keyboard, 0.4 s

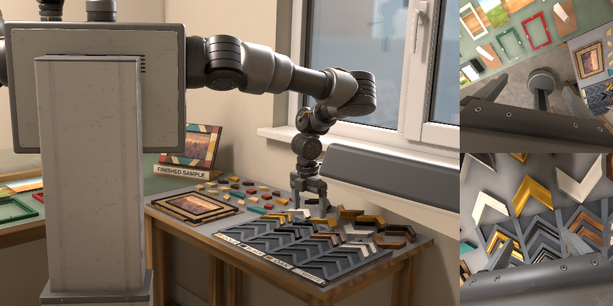R 256 558 1578, 11 99 9, 66 0 -75, 95. L -549 121 1697, 0 100 0, 100 0 8, 110. Base. Camera 619, 0 23 97, 100 -2 0

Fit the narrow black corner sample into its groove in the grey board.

R> d89 s26 i4 l5
